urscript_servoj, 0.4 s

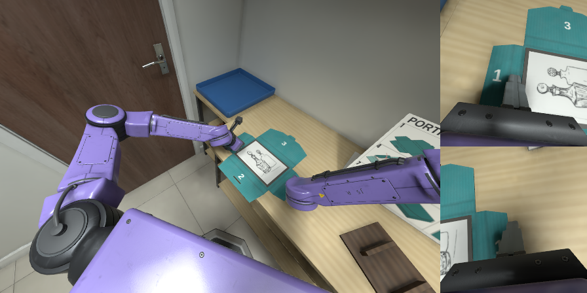R joints 133 17 28 135 42 69 130, 429 -209 18, 51 -33 -80, -54 -84 0, 0. L joints 90 44 71 110 37 49 41, 564 76 20, 55 -35 -76, -54 -84 -1, 0. Torso joints 659. Base. Camera 117 24 587, 56 20 -80, 34 -94 0
servoj([2.3223, 0.2956, 0.4813, 2.3536, 0.7388, 1.2124, 2.2639]) # right
rq_move(255) # right
servoj([1.5683, 0.7703, 1.2358, 1.9131, 0.6445, 0.8469, 0.7103]) # left
rq_move(255) # left
set_torso([0.659])
set_base([0.000, 0.000, 0.0000])

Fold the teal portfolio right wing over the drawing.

servoj([2.3346, 0.3011, 0.4927, 2.3486, 0.7591, 1.2077, 2.2436]) # right
servoj([1.5648, 0.7671, 1.2322, 1.9062, 0.6551, 0.8454, 0.7052]) # left
rq_move(254) # left
set_base([0.000, 0.000, 0.0004])
